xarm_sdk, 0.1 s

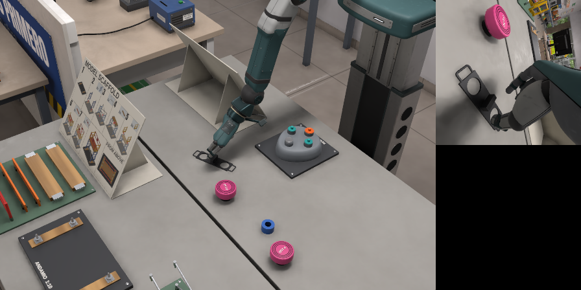R 661 -57 50, 19 -39 -90, 90 43 0, 31, tips 15 15 124, 15 78 126, 6 44 74. Base. Camera 1430 1075 1269, -43 -62 -66, -82 57 0
arm.set_servo_cartesian([661.1, -56.9, 49.9, -179.8, 25.9, 115.7])
arm.set_gripper_position(271)
arm.move_thumb(14.5, 15.5, 124.3)
arm.move_index(14.8, 78.3, 125.7)
arm.move_middle(6.4, 43.7, 74.1)
base.move(0.0, 0.0, 0.0)

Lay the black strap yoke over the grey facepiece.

arm.set_servo_cartesian([660.5, -56.2, 33.2, -180.3, 27.8, 116.9])
arm.set_gripper_position(273)
arm.move_thumb(14.6, 15.5, 124.3)
arm.move_index(14.9, 78.9, 125.6)
arm.move_middle(6.4, 43.8, 73.9)
